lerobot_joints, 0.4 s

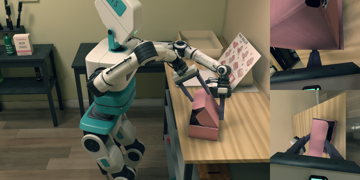R joints 131 7 -119 105 -91 61 6, 512 5 204, 58 1 -82, -82 -1 -58, 88. L joints 90 11 -102 44 -58 64 22, 639 23 69, 7 -47 -88, 7 88 -46, 0. Torso joints 340. Base. Camera 563 -1318 1031, -25 82 -52, 96 28 -3
{"right_j1.pos": 131.4, "right_j2.pos": 6.8, "right_j3.pos": -119.1, "right_j4.pos": 105.0, "right_j5.pos": -91.3, "right_j6.pos": 60.5, "right_j7.pos": 6.2, "right_grip.pos": 69, "left_j1.pos": 89.7, "left_j2.pos": 11.5, "left_j3.pos": -102.1, "left_j4.pos": 43.9, "left_j5.pos": -57.8, "left_j6.pos": 64.2, "left_j7.pos": 21.6, "left_grip.pos": 0, "t1.pos": 339.7, "forward.pos": 0.0, "left.pos": 0.0, "turn_left.pos": 0.0}

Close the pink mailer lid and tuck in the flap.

{"right_j1.pos": 122.4, "right_j2.pos": 6.6, "right_j3.pos": -116.7, "right_j4.pos": 88.0, "right_j5.pos": -77.2, "right_j6.pos": 65.2, "right_j7.pos": -14.7, "right_grip.pos": 69, "left_j1.pos": 89.7, "left_j2.pos": 11.6, "left_j3.pos": -102.1, "left_j4.pos": 44.3, "left_j5.pos": -57.8, "left_j6.pos": 64.2, "left_j7.pos": 21.8, "left_grip.pos": 0, "t1.pos": 339.7, "forward.pos": -0.1, "left.pos": -0.1, "turn_left.pos": 0.0}
